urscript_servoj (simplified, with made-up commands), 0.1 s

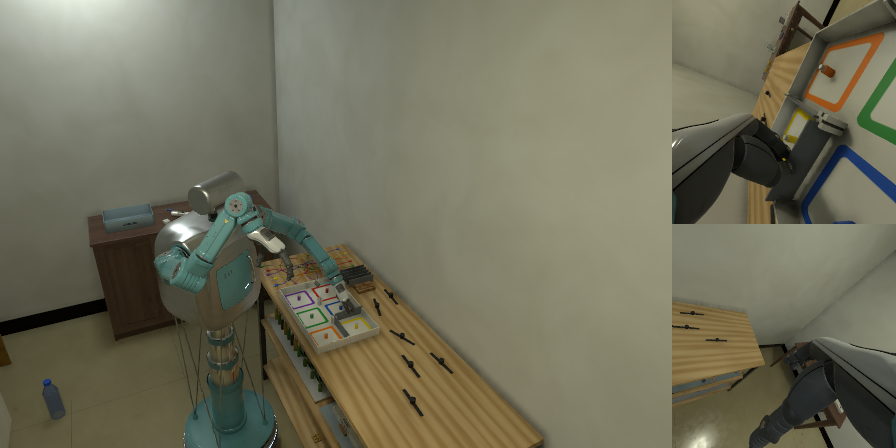R joints 115 31 -50 71 65 -115 30, 505 -258 638, 0 0 -100, 100 0 0, 96, tips 15 -12 123, 21 106 124, 4 106 125. L joints 11 59 -35 97 43 -26 -13, 465 365 53, 32 20 -93, -76 64 -12, 0, tips 16 -42 123, 21 -53 125, 3 -52 125. Torso joints 446. Base. Camera 1213 -1214 1406, -41 79 -46, 88 48 3
right: servoj([2.0028, 0.5445, -0.8681, 1.2416, 1.1431, -2.0114, 0.5205])
right: rq_move(0)
right: set_thumb([0.015, -0.012, 0.123])
right: set_index([0.021, 0.106, 0.124])
right: set_middle([0.004, 0.106, 0.125])
left: servoj([0.1963, 1.0319, -0.6047, 1.6991, 0.7477, -0.4505, -0.2254])
left: rq_move(255)
left: set_thumb([0.016, -0.042, 0.123])
left: set_index([0.021, -0.053, 0.125])
left: set_middle([0.003, -0.052, 0.125])
set_torso([0.446])
set_base([0.000, 0.000, 0.0000])

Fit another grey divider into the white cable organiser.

left: servoj([0.1975, 1.0174, -0.6136, 1.6768, 0.7432, -0.4367, -0.2344])
left: set_thumb([0.022, -0.083, 0.097])
left: set_index([0.018, -0.024, 0.108])
left: set_middle([0.006, -0.035, 0.115])
set_base([0.000, 0.000, -0.0003])
